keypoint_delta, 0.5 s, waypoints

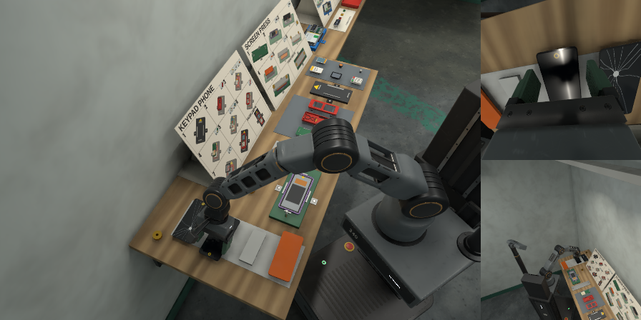R -107 997 461, -15 94 -30, -89 0 45, 80. Base. Camera 1035, -2 79 61, 100 2 0

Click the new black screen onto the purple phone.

R507508508 B500500500
